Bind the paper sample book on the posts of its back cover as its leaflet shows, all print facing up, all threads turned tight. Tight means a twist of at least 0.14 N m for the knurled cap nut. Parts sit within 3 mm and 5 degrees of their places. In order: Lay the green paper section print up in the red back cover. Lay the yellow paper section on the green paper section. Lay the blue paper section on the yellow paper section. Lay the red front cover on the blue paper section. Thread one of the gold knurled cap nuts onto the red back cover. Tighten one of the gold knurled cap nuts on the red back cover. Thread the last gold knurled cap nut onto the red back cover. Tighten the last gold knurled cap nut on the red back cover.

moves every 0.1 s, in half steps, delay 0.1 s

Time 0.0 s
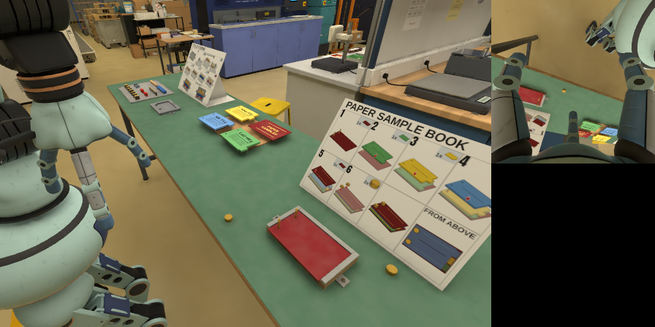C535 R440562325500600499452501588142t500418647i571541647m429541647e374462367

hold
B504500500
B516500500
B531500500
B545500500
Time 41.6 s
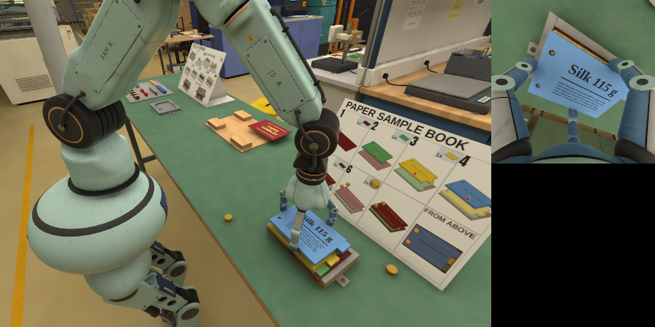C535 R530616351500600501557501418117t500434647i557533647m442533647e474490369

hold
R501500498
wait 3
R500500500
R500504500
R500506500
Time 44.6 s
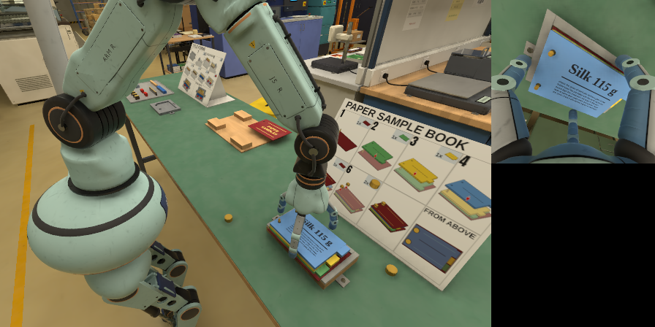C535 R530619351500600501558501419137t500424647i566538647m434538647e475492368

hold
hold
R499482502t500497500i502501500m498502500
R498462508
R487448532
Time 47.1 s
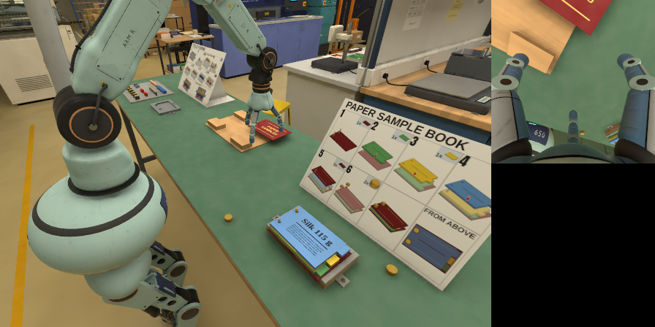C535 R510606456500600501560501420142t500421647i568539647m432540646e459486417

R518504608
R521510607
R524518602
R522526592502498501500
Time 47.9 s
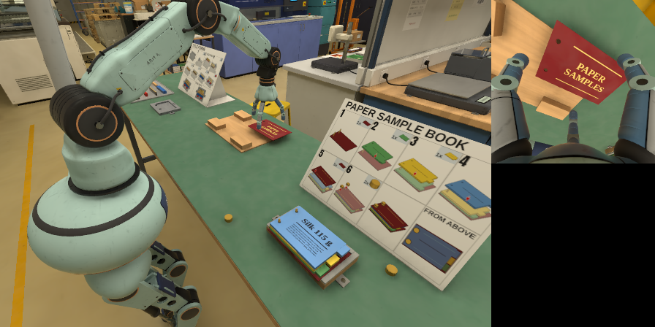C535 R518614496499600500561501421142t500421647i568539647m432540646e465511440

hold
hold
hold
R505512498
R507524499
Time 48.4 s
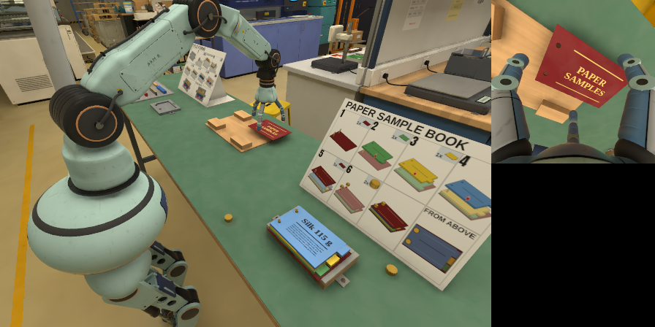C535 R518615497500600501561501421142t500421647i568539647m432540646e466512440

R507534499500502500500
R504534500
R503528499
R502516501
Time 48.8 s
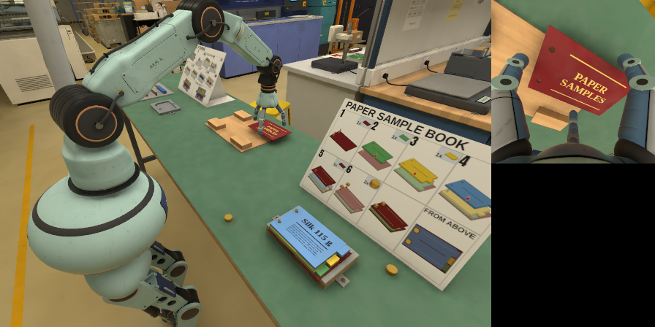C535 R519622497500600501561501420142t500421647i568539647m432540646e468517442

R500510500
hold
hold
hold
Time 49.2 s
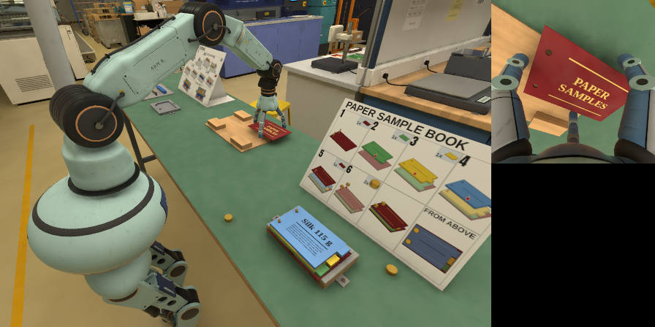C535 R519624497500600501561501420142t500421647i568539647m432540646e468518442

Rt500505500i496497500m504497500
hold
Ri496498500m504497500
Rt500503500i496498500m504498500
Ri496498500m504498500
Rt500502500i496498500m504498500
Rt500499500i499500500m501500500
Rt500502501i495497502m505497502
Rt500507501i490494502m510494502
Rt500509501i487493502m514492502
R500494500t500508501
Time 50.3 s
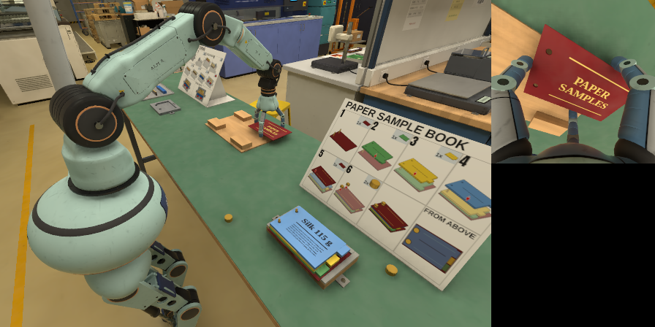C535 R519624497500600501561501420126t500428647i561534647m439535647e468518442

R500482500i487494502m513494502
R500472500m512495502
R500468500
R500474500
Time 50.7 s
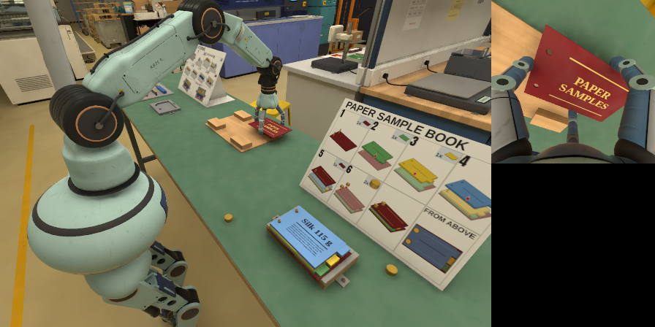C535 R519621497500600501561501420123t500429647i560534647m440534647e467516441

hold
hold
R500500500
hold
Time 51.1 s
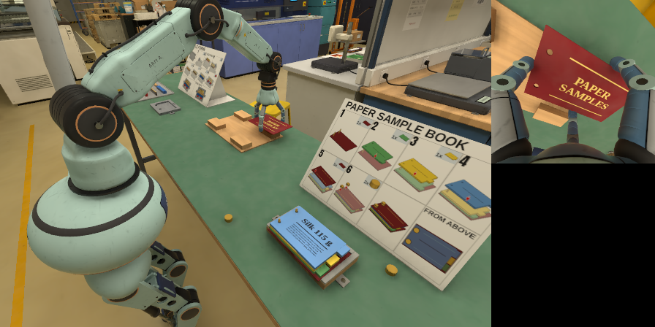C535 R519618497500600501561501420123t500429647i560534647m440534647e467514441

R496494491
R490488476
R482476454i487495502m513496502
R474464431
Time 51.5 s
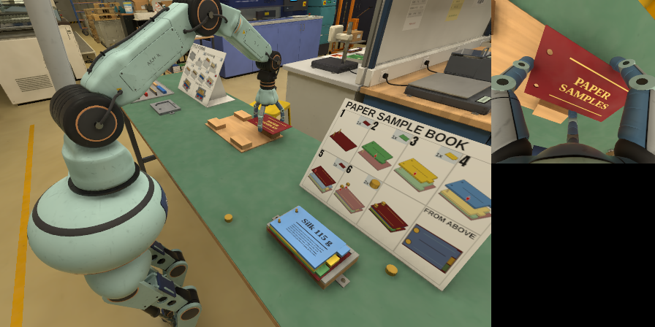C535 R518616493500600501561501420123t500429647i560534647m440534647e466512439

R468460414
R466462404500502500500
R468470400
R471482395
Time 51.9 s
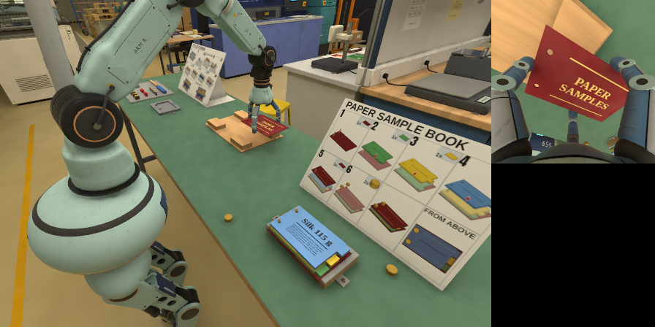C535 R511608475501600502560501420123t500429647i560534647m440534647e461495428

R475492392
R479496393
R484498393499502502500
R488500393i487496502
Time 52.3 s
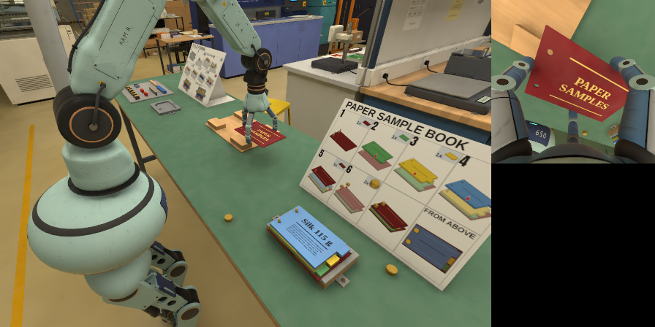C535 R505606452500600502560502420123t500429647i560534647m440534647e456483416

R492500390
R498500392
R503500392
R507500392499502502500
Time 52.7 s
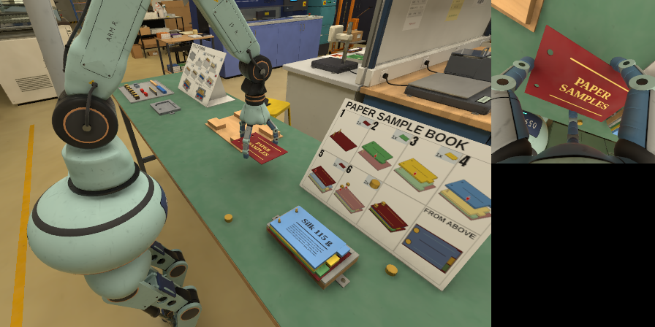C535 R504606428500600502560502420123t500430647i560534647m440534647e454478404

R515500390
R520500393
R524500394498502499500
R527500396
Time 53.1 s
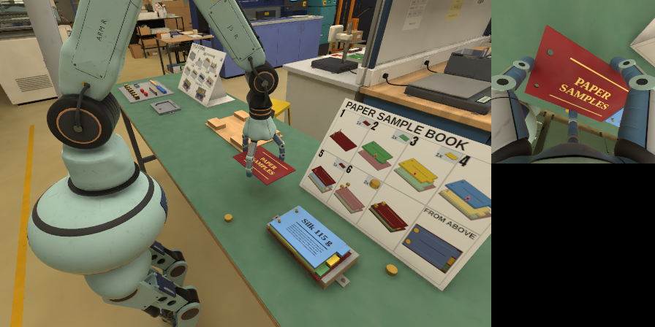C535 R507606404499600503559503419123t500430647i560534647m440534647e455476394

R532500397
R536500397i486496502m514496502
R543502398
R545504402
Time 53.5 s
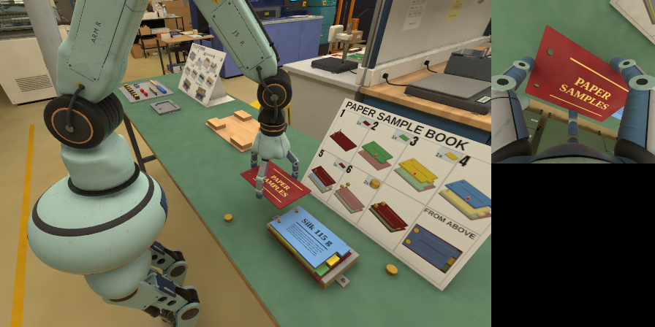C535 R514606382499600503558503419123t500430647i560535647m440535647e458477385

R550510402500502500500
R552514405
R552518414
R545524427
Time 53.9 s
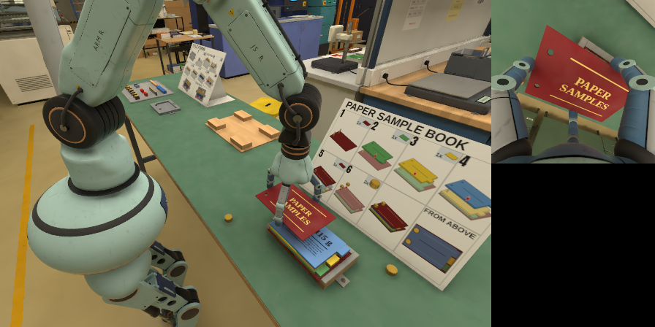C535 R524609361499600504557504418123t500430647i560535647m440535647e466482375

R533526448
R519524469
R508516486
R502506496
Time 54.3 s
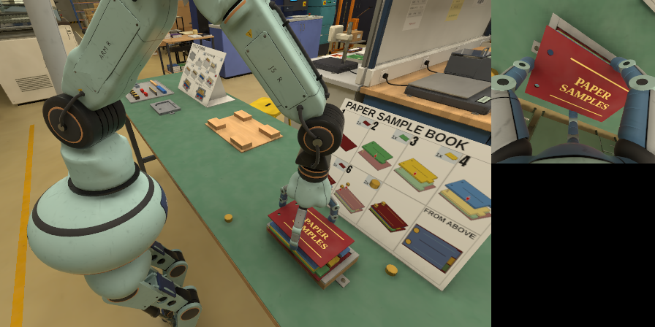C535 R530614351499600503558503418123t500430647i560535647m440535647e473489368

R500502500
hold
hold
R502506501498500499500
R501510503497502501500
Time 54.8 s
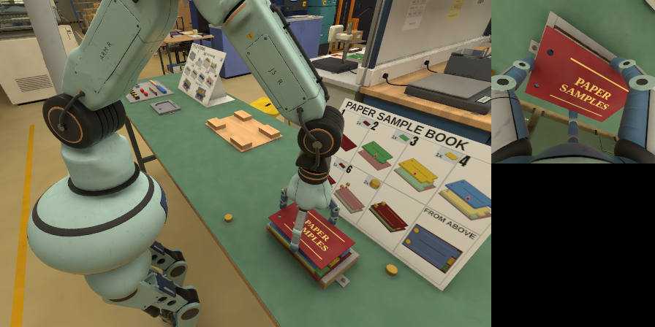C535 R530614350499600503557503418123t500430647i560535647m440535647e474490368

R501510503
R500508500
hold
hold
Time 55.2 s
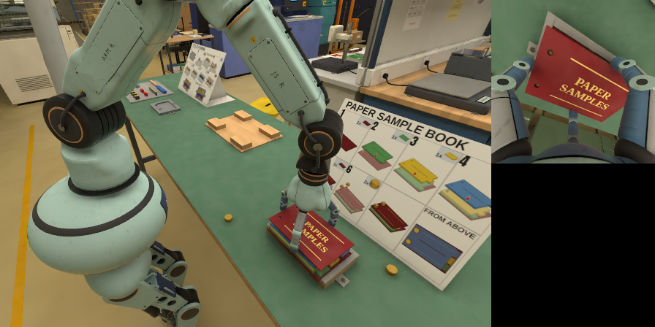C535 R530616351499600502557502418123t500430647i560535647m440535647e475491368

hold
R500500500500498500500
hold
hold
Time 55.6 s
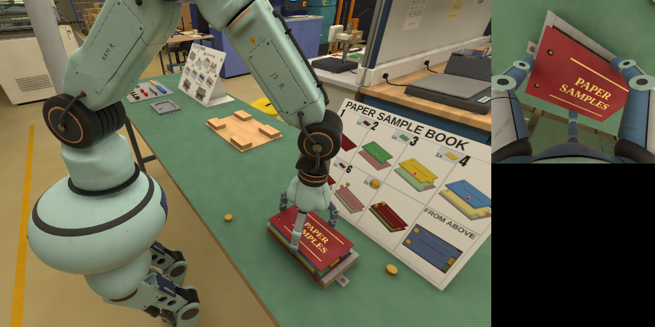C535 R530617351499600502557502418123t500430647i560535647m440535647e475491368

R500504500
R500508500
R500510500
R500510500
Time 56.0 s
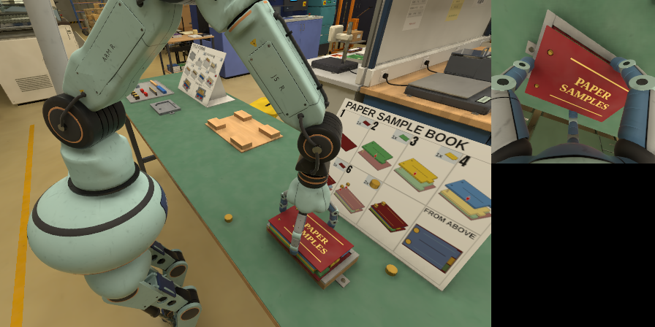C535 R530618351499600502557502418123t500430647i560535647m440535647e475492368

hold
R500502500t500504501m515496502
hold
Ri486496502
Rt500503501i489497502m511497502
Rt500501501i496499501m504499501
Rt500499500i501500500m499500500
Rt500497500i503501500m497501500
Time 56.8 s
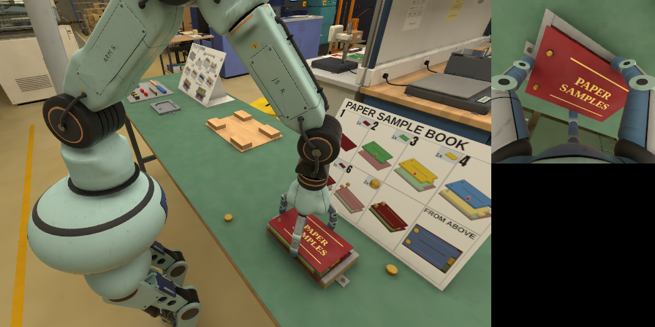C535 R530619351499600502557502418127t500429648i562535647m438536647e476492368

Rt500495499i504502500m496502500
Rt500492499i507504500m493504500
Rt500495499i505503500m495503500
hold
hold
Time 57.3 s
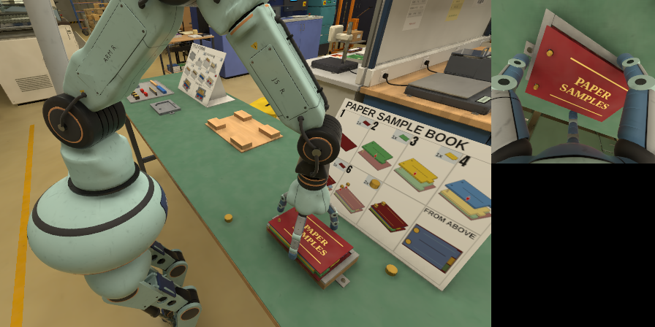C535 R530619351499600502557502418142t500422647i569539647m431540647e476492368

hold
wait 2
R500484500t500506500i496498500m505497500
R497466501500496500500t500512500i490495500m510494500
R483456506500478500500t500511500m510495500
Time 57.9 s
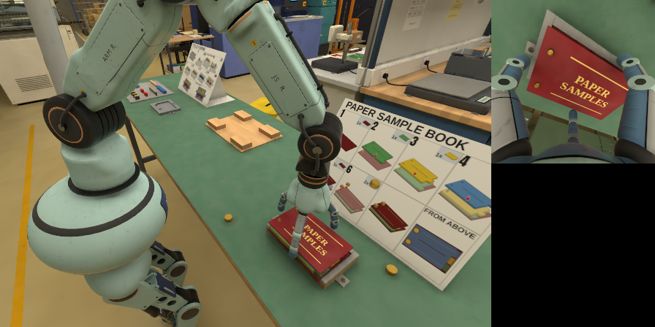C535 R530617351499600502558502418136t500425647i566538647m434538647e475492368

R466458511500454500500t500508499i491495499m509495499
R460474514501430498500t500505500i491495500m509495500
R457492515501414498500t500504500i491495500m509494500
R459504516500410500500t500505500i490494500m510494500
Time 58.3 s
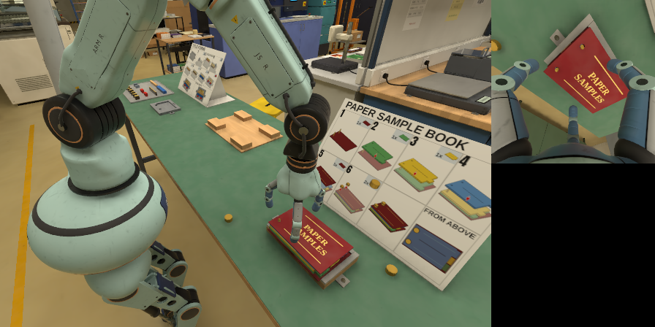C535 R524610353499600502581502441112t500435646i555532647m445532647e468485371

R457508515500408500500t500507500i491494500m510494500
R456506517500406500500t500508500i491494500m510494500
R454506518500406500500t500508500i490494500m510494500
R455508516500408500500t500508500i490494500m510494500
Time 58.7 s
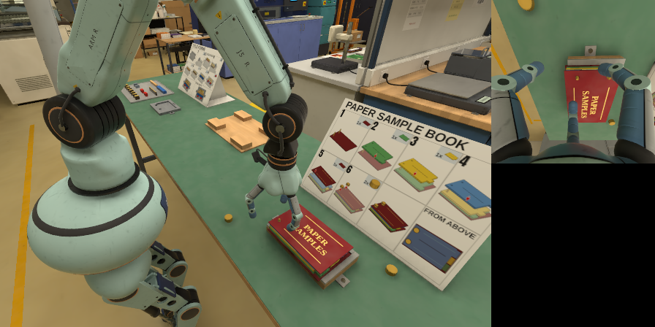C535 R514611357499600500599501515086t500444647i543524647m458524647e464481373

R453508515500406500500t500508500i490494500m511494500
R452508517500404500500t500509500i489494500m511494500
R454506518500406500500t500512500i490495500m505497500
R454506518500406500500t500512500i495497500m505497500
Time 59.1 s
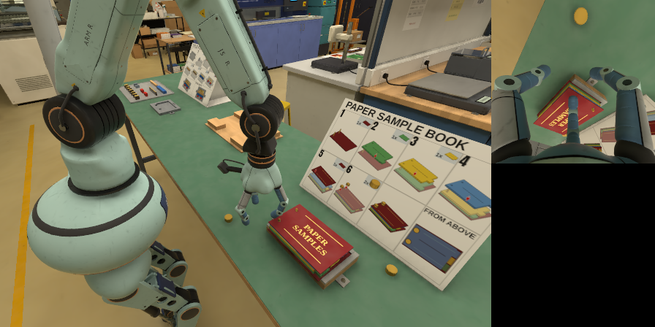C535 R505613360499600499572501570064t500453647i533518647m469518647e460478375

R455508516500406500500t500512500i496498500
R460508514500408500500t500501500i496498499m504498499
R462506515500406500500t500504498i492495497m508495497
R460508514502404501500t500502499i498499499m502499499
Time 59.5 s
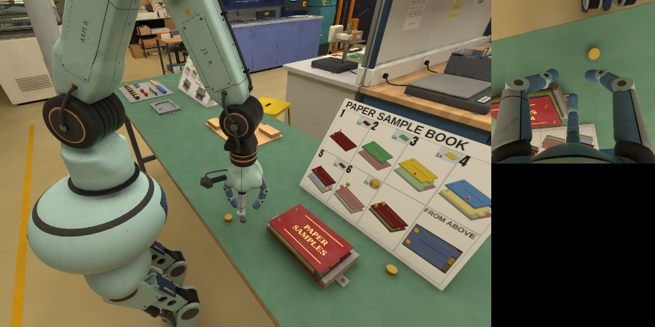C535 R494614364500600499501501600046t500465647i525515647m474515646e456475377

R461512513502408501500t500506499i496498499m504498499
R464516512500428500500t500508499i494497498m506497498
R464522512500450500500t500502501i504502501m496502501
R474524511500474500500m495503502
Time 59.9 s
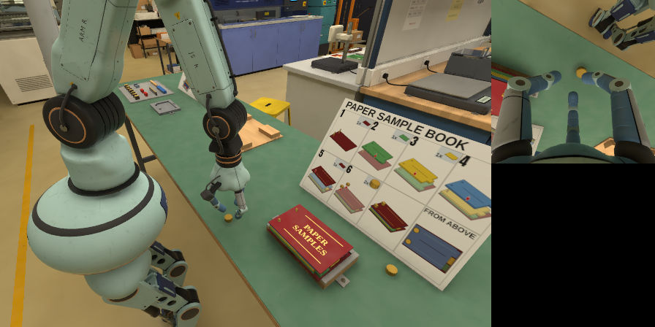C535 R486617367500600499444501583033t500472645i519511645m481511644e455474378

R483522506
R492512502
hold
hold
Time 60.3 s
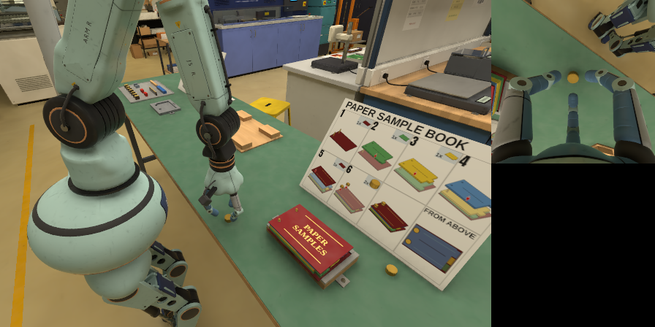C535 R483621368500600499438501579043t500470646i526515646m475515647e457476378

R501512503
R503522506
R504528505
R503528504
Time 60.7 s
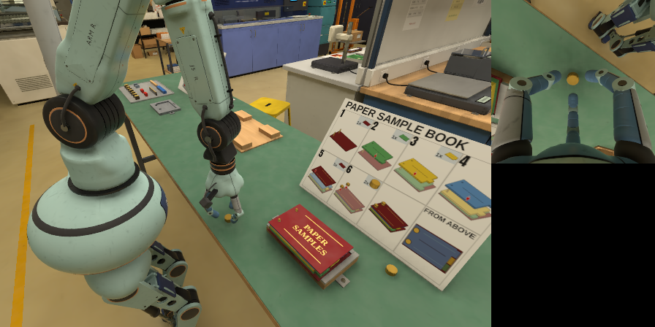C535 R483624369500600499438501579043t500470646i526515646m475515647e460478378

R501522503
R500514500
hold
hold
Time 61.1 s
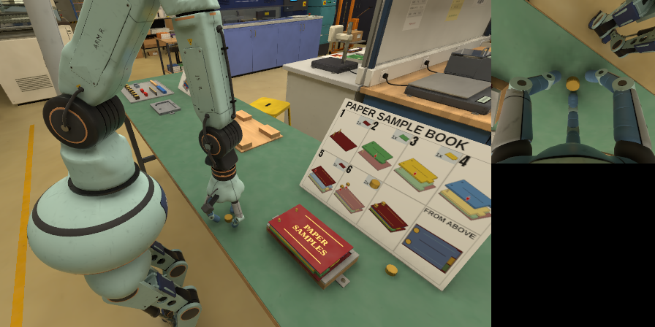C535 R483628369500600499438501579043t500470646i526515646m474515646e465481377

R500502500t500505500i496498500m504497500
hold
Rm504497500
Rt500505500i496498500m504497500
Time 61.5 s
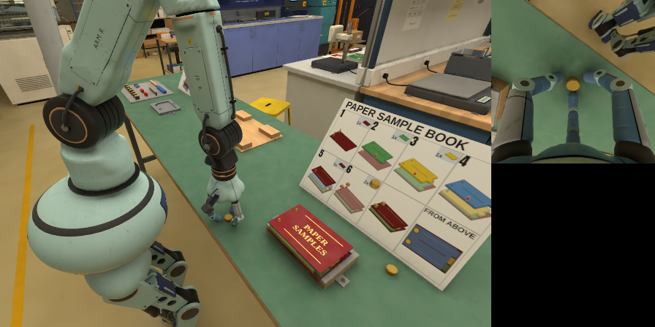C535 R483628369500600499438501579038t500474646i524513646m476514647e465481377

Ri496498500m504498500
Rt500505500i496498500m504498500
Rt500505500i496498500m504498500
Rt500505500i496498500m504498500
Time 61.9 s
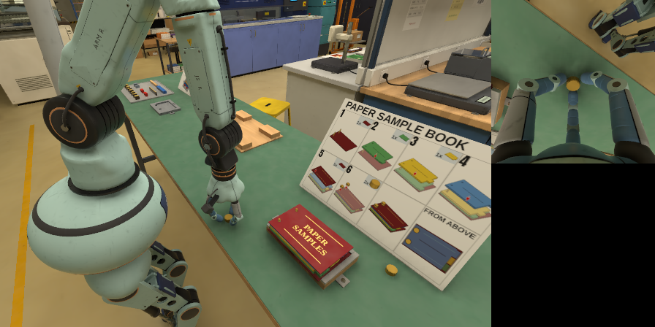C535 R483628369500600499439501579028t500479646i519511646m480511647e465481377

Rt500505500i496498500m504498500
Rt500505500i496498500m504498500
Rt500505500i496498500m504498500
Rt500502499i497498499m503498499
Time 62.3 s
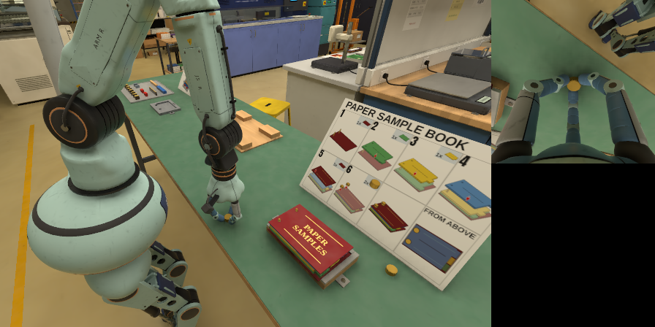C535 R484628369500600499438501579019t500484647i516509647m483510647e465481377

Rt500505497i492495496m508495496
Rt500509494i487492492m513492492
R500500500t500510494i487492492m514492492
R500488500t500510495m513493493
R500476500
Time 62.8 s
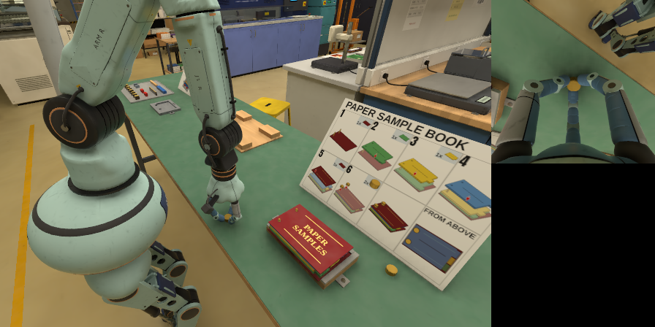C535 R483628369500600499439501579016t500486646i514508646m485509646e465481377

R500470500
R500472500
R500482500
hold
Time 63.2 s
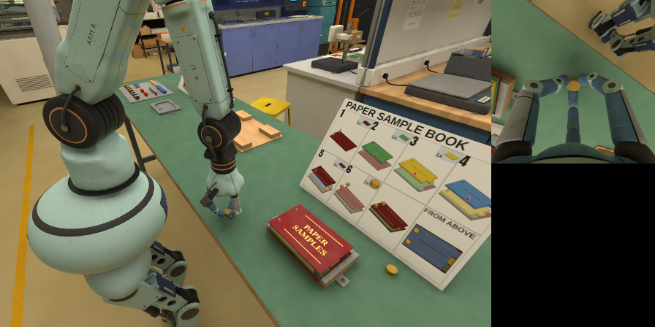C535 R484623369500600499439501579016t500486646i514508646m485509646e459477378

hold
hold
R507486499
R522472498500498500500
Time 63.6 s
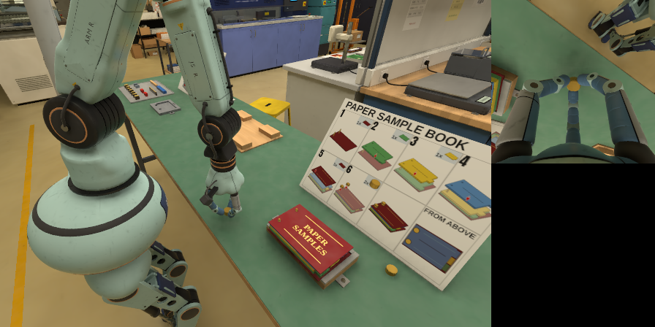C535 R484621369500600499439501579016t500486646i514508646m485509646e458477378

R553466495500486500500
R582466493500472500500i488494494m512492494
R601466492500468500500
R607468493500468500500
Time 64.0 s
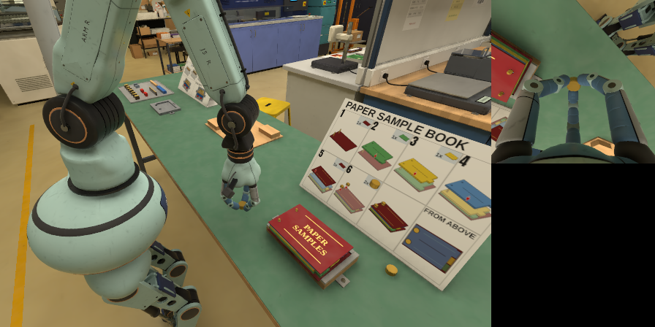C535 R497614368500600499428501570016t500486646i514508646m485509646e456475379

R602470493500466500500
R602468493500466500500
R593472492501470498500
R579482493501474498500
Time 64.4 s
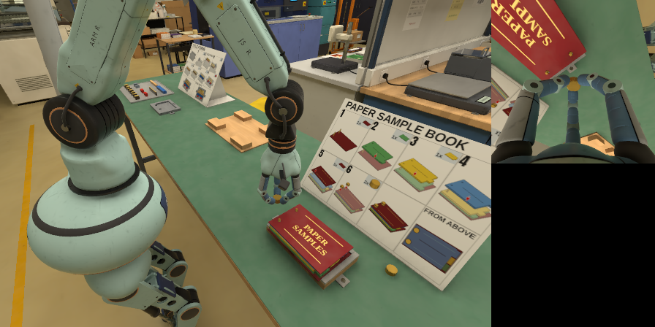C535 R519607366500600499414500550016t500486646i514508646m485508646e462479378

R553498495
R531510497
R512510500
hold
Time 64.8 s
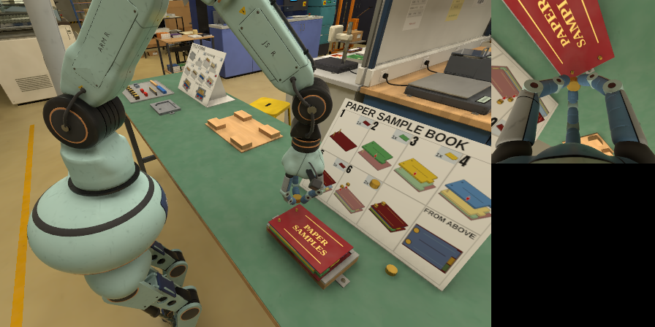C535 R529607365500600499410500543016t500486646i514508646m485508646e468484377

R498500499500498500500
hold
hold
R500516500
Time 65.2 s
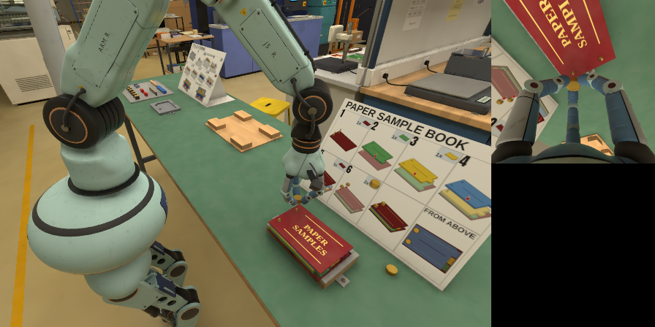C535 R529607365500600499409500542016t500486646i514508646m485508646e468484377

R501532498
R501532498
R501522498
R500512500
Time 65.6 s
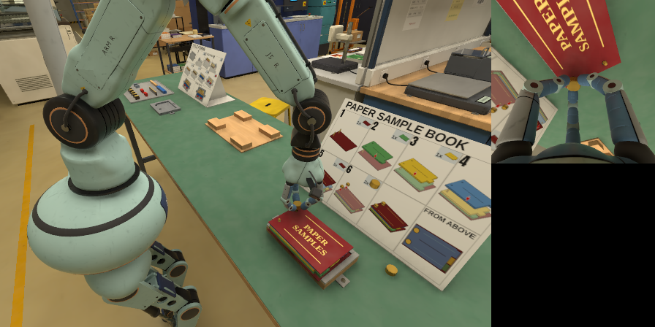C535 R530613365500600499409500542016t500486646i514508646m485508646e471487377

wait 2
R500500500
hold
R500504500
R500506500
